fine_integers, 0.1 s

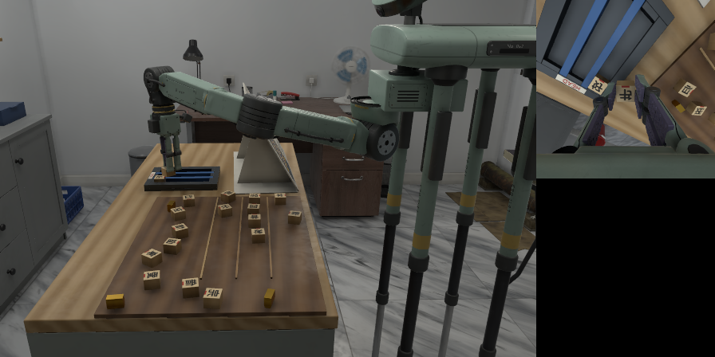R 803 -48 85, -5 6 -100, -64 76 8, 29. Base. Camera 519 1206 508, 0 -94 -35, -100 0 0
80341,-4845,8535,10696,-29198,-1225,2902,0,0,0

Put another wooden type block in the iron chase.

80371,-5604,8429,8165,-30080,-1315,2120,-11,5,0
